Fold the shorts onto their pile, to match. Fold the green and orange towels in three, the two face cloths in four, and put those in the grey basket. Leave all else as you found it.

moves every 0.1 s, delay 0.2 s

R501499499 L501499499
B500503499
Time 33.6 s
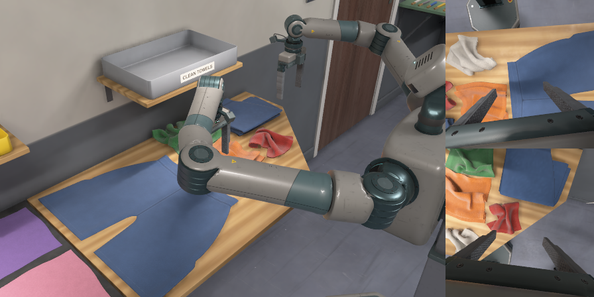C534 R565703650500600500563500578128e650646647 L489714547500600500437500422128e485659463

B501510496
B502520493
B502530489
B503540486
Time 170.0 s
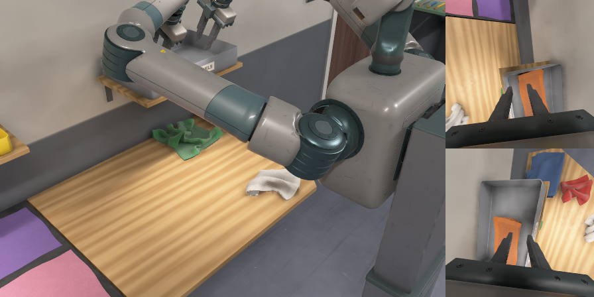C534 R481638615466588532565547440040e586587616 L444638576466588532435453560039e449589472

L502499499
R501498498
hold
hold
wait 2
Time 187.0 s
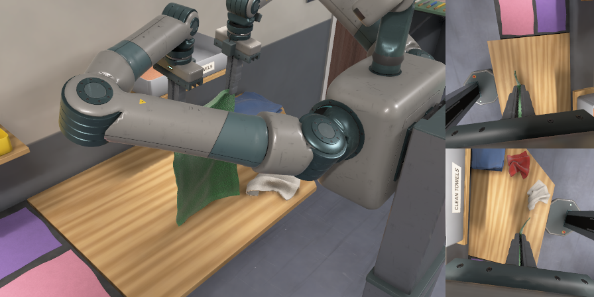C534 R504647541490599510572514432004e567575598 L467647502490599510428486568007e443593417

hold
hold
hold
hold
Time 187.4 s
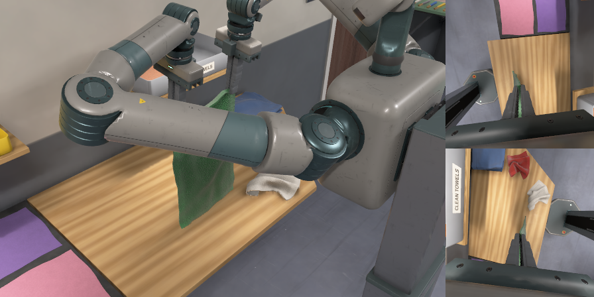C534 R505647542490599510572514432004e568575599 L468647502490599510428486568007e443593418

hold
hold
hold
hold
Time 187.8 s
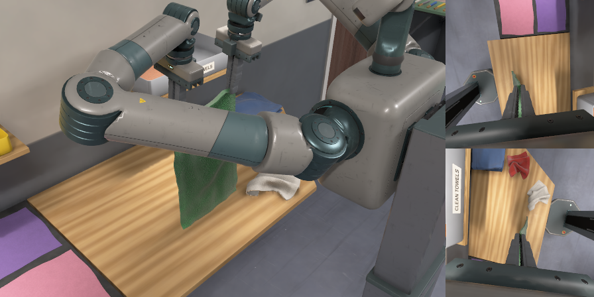C534 R505647542490599510572514432004e568575599 L468647502490599510428486568007e443593418

hold
hold
hold
hold
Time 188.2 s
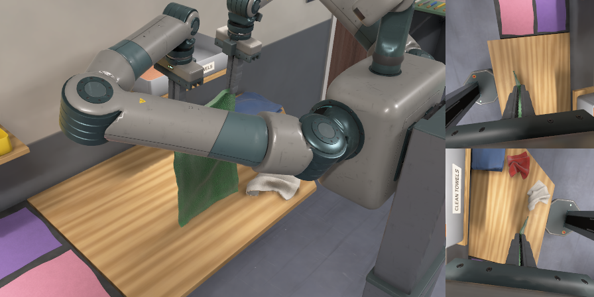C534 R505647542490599510572514432004e568575599 L468647502490599510428486568007e443593418

hold
hold
hold
hold
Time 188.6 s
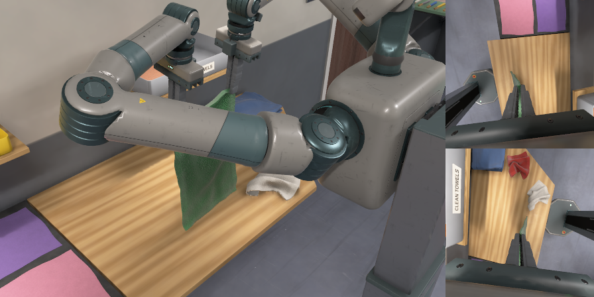C534 R505647542490599510572514432004e568575599 L468647502490599510428486568007e443593418

hold
hold
hold
hold
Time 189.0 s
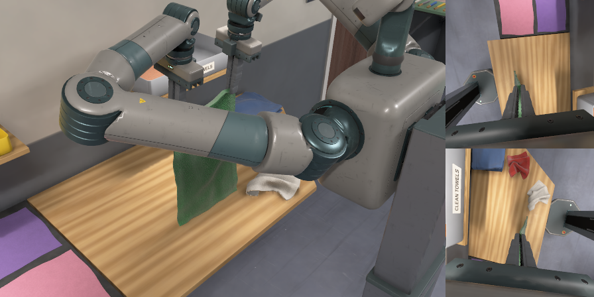C534 R505647542490599510572514432004e568575599 L468647502490599510428486568007e443593418

hold
hold
hold
hold
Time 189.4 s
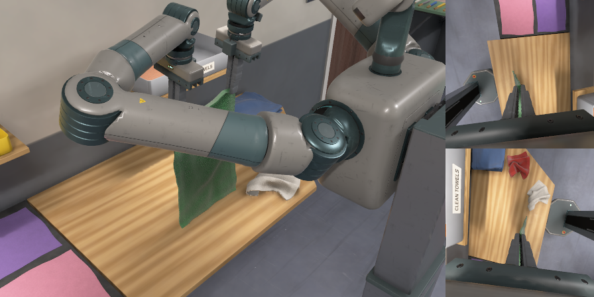C534 R505647542490599510572514432004e568575599 L468647502490599510428486568007e443593418

hold
hold
hold
hold
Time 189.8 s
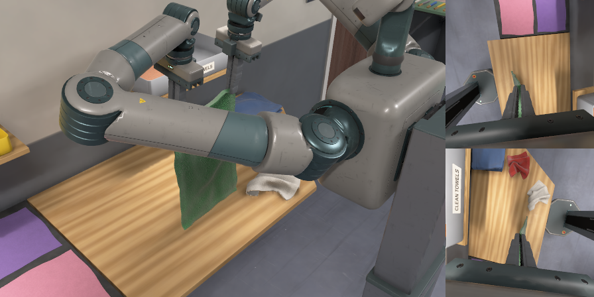C534 R505647542490599510572514432004e568575599 L468647502490599510428486568007e443593418

hold
hold
hold
hold
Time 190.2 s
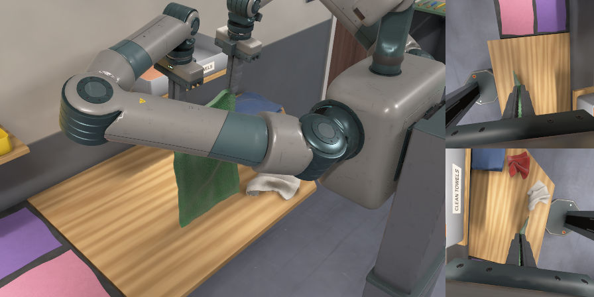C534 R505647542490599510572514432004e568575599 L468647502490599510428486568007e443593418

hold
hold
hold
hold
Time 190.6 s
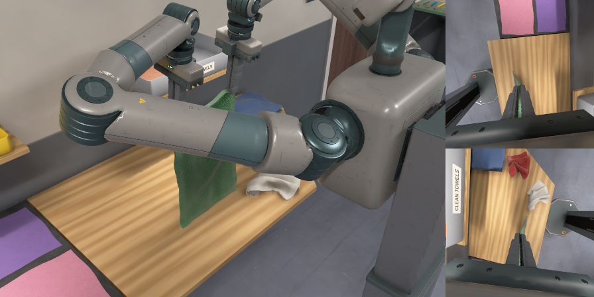C534 R505647542490599510572514432004e568575599 L468647502490599510428486568007e443593418

hold
hold
hold
hold
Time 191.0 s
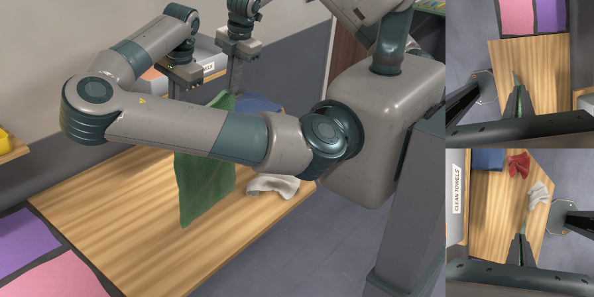C534 R505647542490599510572514432004e568575599 L468647502490599510428486568007e443593418

hold
hold
hold
hold
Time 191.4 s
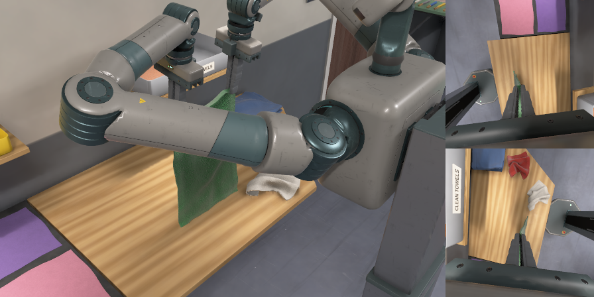C534 R505647542490599510572514432004e568575599 L468647502490599510428486568007e443593418

hold
hold
hold
hold
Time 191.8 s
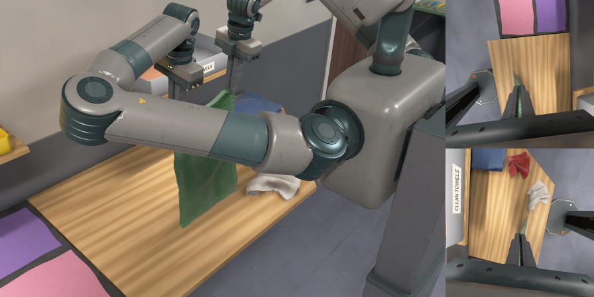C534 R505647542490599510572514432004e568575599 L468647502490599510428486568007e443593418

hold
R507500496499500499500 L507500495499500499500
R514502490498500498500 L514501490498500498500
R523504482497500497500 L523503482497500497500
R530506476496500496500 L529505476496500496500
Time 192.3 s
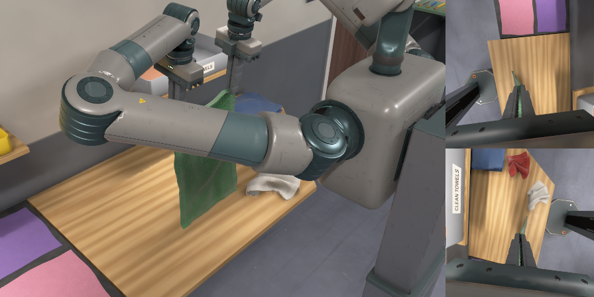C534 R505647542490599510572514432004e568575599 L468647502490599510428486568007e443593418

R534508472495500495500 L533508472496500495500
R534511471494500494500 L534510471495500494500e502502490
R534514472494500493500 L534513472495500494500
R531517475495500494500 L531516475495500494500
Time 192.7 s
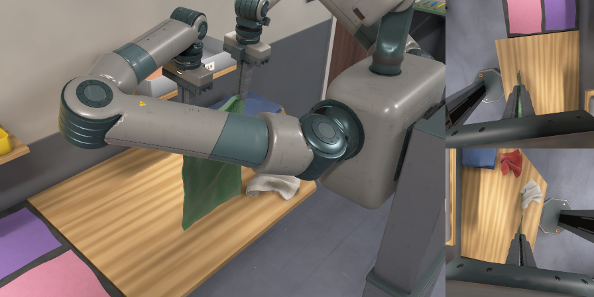C534 R513649534494600506573509432004e567576599 L476649494494600506427492568007e444594415

R522522484 L521521484
R509526494 L509526494
R492525508501500501500e494514503 L493525508501500501500
R481522518503500503500 L481522518503500503500
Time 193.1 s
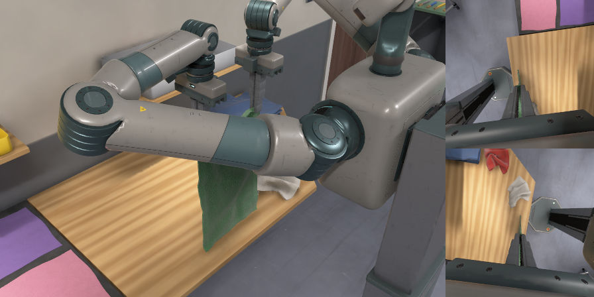C534 R523655525500600501573501432004e565578598 L485655486500600501427499568007e444595412

R473518526504500505500 L473518525504500505500
R472517527504500506500 L471517527505500506500e495511508
R473520526504500506500 L473520526504500506500e494511508
R475524524504500505500 L475524524504500505500e495513509
